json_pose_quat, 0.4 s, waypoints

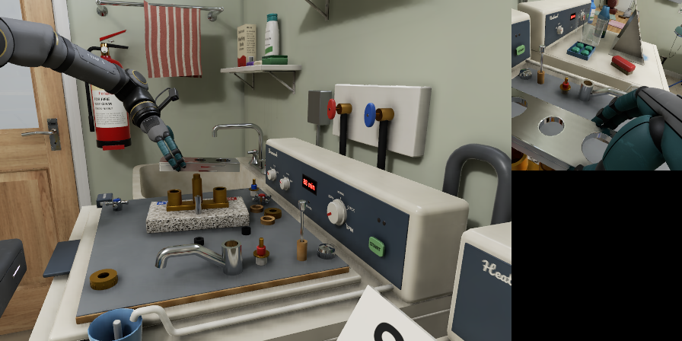R 502 158 160, 50 -7 -87, -13 -99 0, 46, tips 13 11 105, 17 69 105, 4 69 105. Base. Camera 414 -615 335, 31 92 -25, 95 -32 0
{"arm": {"position": [0.502, 0.158, 0.160], "rotation": [0.018, 0.964, -0.062, 0.259], "gripper": 0.046, "thumb": [0.013, 0.011, 0.105], "index": [0.017, 0.069, 0.105], "middle": [0.004, 0.069, 0.105]}, "base": [0.000, 0.000, 0.000]}

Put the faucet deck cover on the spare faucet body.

{"arm": {"position": [0.495, 0.169, 0.135], "rotation": [0.020, 0.964, -0.068, 0.255], "gripper": 0.031, "thumb": [0.016, 0.045, 0.095], "index": [0.017, 0.048, 0.101], "middle": [0.004, 0.054, 0.102]}}
